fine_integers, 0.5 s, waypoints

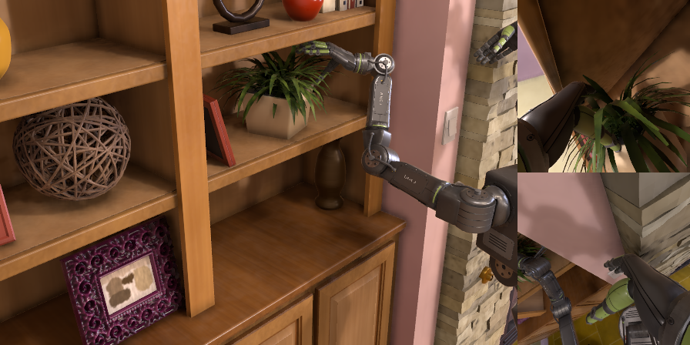R 353 -59 620, 5 81 -58, 87 -32 -37, 96, tips 15 -12 123, 21 106 124, 4 106 125, -13 107 122, -28 104 102. L 601 407 582, 38 80 -47, -20 -42 -88, 96, tips 15 13 123, 21 -106 124, 4 -106 125, -12 -107 121, -27 -101 104. Camera -1058 1343 1106, 82 -38 -42, -42 -91 -2
35313,-5941,61979,-19668,-11242,-6450,9600,1493,-1202,12307,2112,10563,12425,394,10631,12533,-1255,10667,12163,-2815,10435,10224,60098,40715,58173,-20194,4522,-2764,9600,1498,1273,12274,2077,-10556,12421,399,-10599,12548,-1235,-10662,12133,-2743,-10098,10404

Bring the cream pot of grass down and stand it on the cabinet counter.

35365,-5925,61970,-19666,-11246,-6461,9600,1492,-1200,12307,2113,10562,12425,393,10631,12533,-1256,10666,12164,-2816,10434,10224,60161,40968,58054,-20201,4471,-2717,9443,1528,410,12469,2077,-9957,12521,399,-10199,12548,-1235,-10162,12132,-2756,-9652,10677
